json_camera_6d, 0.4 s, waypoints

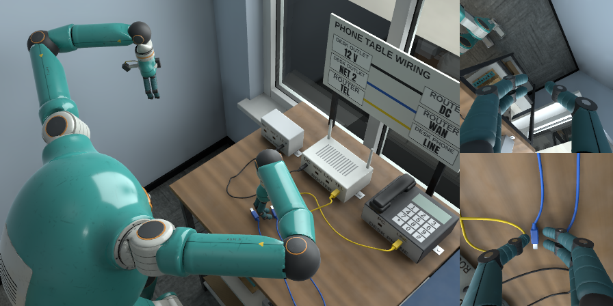R 131 171 1357, 13 62 77, -94 33 -11, 21, tips 0 -19 145, 12 18 147, -12 18 146. L -262 -217 1587, 7 66 75, -7 -75 66, 28, tips 0 23 146, 12 -22 147, -12 -22 146. Base. Camera 1175, -7 -65 -76
{"right": {"position": [0.131, 0.171, 1.357], "rotation": [0.323, 0.710, -0.626, -0.938, 0.329, -0.111], "gripper": 0.021, "thumb": [0.000, -0.019, 0.145], "index": [0.012, 0.018, 0.147], "middle": [-0.012, 0.018, 0.146]}, "left": {"position": [-0.262, -0.217, 1.587], "rotation": [-0.995, 0.103, 0.009, -0.071, -0.746, 0.663], "gripper": 0.028, "thumb": [0.000, 0.023, 0.146], "index": [0.012, -0.022, 0.147], "middle": [-0.012, -0.022, 0.146]}, "base": [0.000, 0.000, 0.000]}

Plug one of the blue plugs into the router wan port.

{"right": {"position": [0.132, 0.176, 1.364], "rotation": [0.322, 0.711, -0.625, -0.938, 0.329, -0.109], "gripper": 0.020, "thumb": [0.000, -0.019, 0.145], "index": [0.012, 0.018, 0.147], "middle": [-0.012, 0.018, 0.146]}, "left": {"position": [-0.262, -0.216, 1.588], "rotation": [-0.995, 0.102, 0.009, -0.071, -0.745, 0.663], "gripper": 0.027, "thumb": [0.000, 0.024, 0.146], "index": [0.012, -0.022, 0.146], "middle": [-0.012, -0.022, 0.146]}, "base": [0.000, 0.000, 0.000]}
